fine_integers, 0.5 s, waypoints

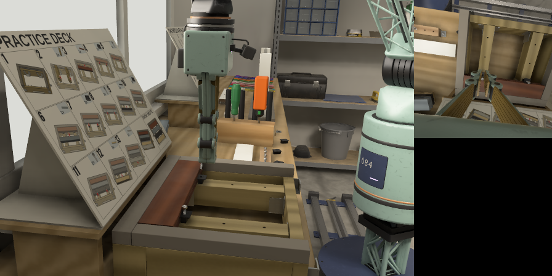R 868 282 135, -1 -1 -100, 49 87 -1, 8. Base. Camera 1155 1000 388, -35 -89 -28, -93 36 3
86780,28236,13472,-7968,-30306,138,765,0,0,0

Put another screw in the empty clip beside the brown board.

86860,28218,12944,-7998,-30372,33,0,3,3,-2
